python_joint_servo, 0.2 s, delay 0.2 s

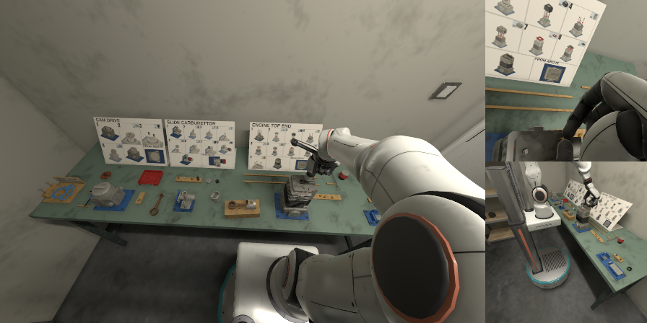R joints 16 -12 136 -21 38 15, 451 -109 1032, -18 12 -98, 83 -51 -22, 0, tips 25 53 154, 26 79 156, 9 63 89, -14 60 80, -31 59 73. Torso joints 571. Base. Head 3 49. Camera 18 160 1634, 65 3 -76, 5 -100 0
arm.servo_j([0.278, -0.201, 2.374, -0.371, 0.657, 0.257])
arm.gripper.move(0.000)
arm.move_thumb(0.025, 0.053, 0.154)
arm.move_index(0.026, 0.079, 0.156)
arm.move_middle(0.009, 0.063, 0.089)
arm.move_ring(-0.014, 0.060, 0.080)
arm.move_little(-0.031, 0.059, 0.073)
torso.move(0.571)
base.move(0.000, 0.000, 0.000)
head.move(0.053, 0.862)

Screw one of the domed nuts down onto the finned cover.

arm.servo_j([0.155, -0.177, 2.356, -0.731, 0.861, 0.987])
arm.move_thumb(0.025, 0.063, 0.150)
arm.move_index(0.028, 0.070, 0.151)
arm.move_middle(0.009, 0.064, 0.089)
arm.move_little(-0.030, 0.059, 0.073)
